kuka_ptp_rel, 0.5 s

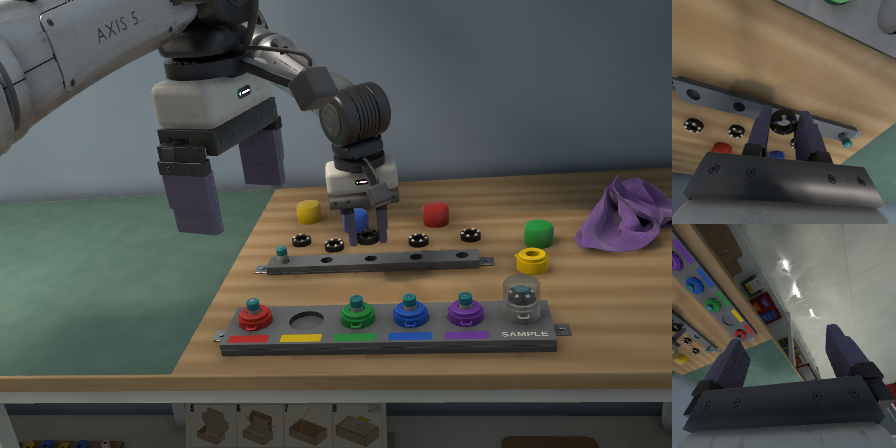R joints 79 11 -83 101 80 -97 89, 446 50 292, 0 0 -100, 0 -100 0, 94. L joints 20 66 -45 106 61 -76 -32, 399 420 78, 0 1 -100, -91 -42 0, 31. Torso joints 461. Base. Camera 772 -411 500, -41 82 -41, 91 40 -11

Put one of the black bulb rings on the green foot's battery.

L: PTP_REL {A1 5.44, A2 -11.91, A3 -1.90, A4 2.35, A5 -6.04, A6 -10.59, A7 16.28}
L: GRIP(26.7)
